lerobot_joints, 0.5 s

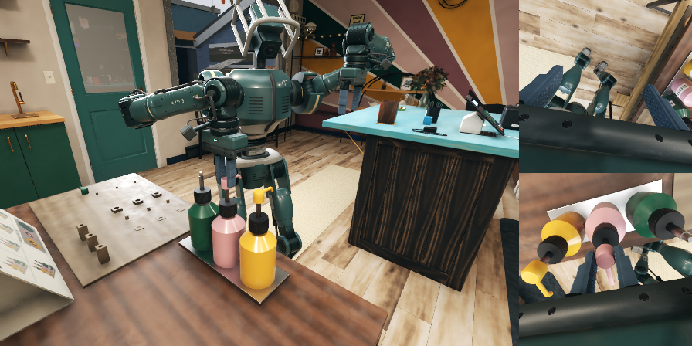R joints 83 55 -72 95 88 -103 -75, 482 -299 1052, 0 1 -100, -91 -41 0, 25. L joints 128 38 -101 103 -59 95 -88, 400 142 1194, 0 0 -100, 47 -88 0, 110. Torso joints 435. Base. Camera 1031 -466 1307, -84 39 -38, 42 91 2
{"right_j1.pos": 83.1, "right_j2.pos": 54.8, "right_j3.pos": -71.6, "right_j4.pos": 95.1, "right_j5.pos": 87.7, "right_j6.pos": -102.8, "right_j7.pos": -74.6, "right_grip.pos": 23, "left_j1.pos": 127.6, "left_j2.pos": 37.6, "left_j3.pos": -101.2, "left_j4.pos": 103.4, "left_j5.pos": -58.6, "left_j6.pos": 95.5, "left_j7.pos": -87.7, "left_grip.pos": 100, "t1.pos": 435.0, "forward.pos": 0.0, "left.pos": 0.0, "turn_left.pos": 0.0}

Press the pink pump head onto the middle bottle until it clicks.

{"right_j1.pos": 82.2, "right_j2.pos": 55.1, "right_j3.pos": -71.9, "right_j4.pos": 95.2, "right_j5.pos": 87.2, "right_j6.pos": -101.8, "right_j7.pos": -74.9, "right_grip.pos": 1, "left_j1.pos": 127.5, "left_j2.pos": 37.3, "left_j3.pos": -101.3, "left_j4.pos": 103.0, "left_j5.pos": -58.6, "left_j6.pos": 95.5, "left_j7.pos": -87.8, "left_grip.pos": 100, "t1.pos": 434.4, "forward.pos": 0.0, "left.pos": 0.0, "turn_left.pos": 0.0}
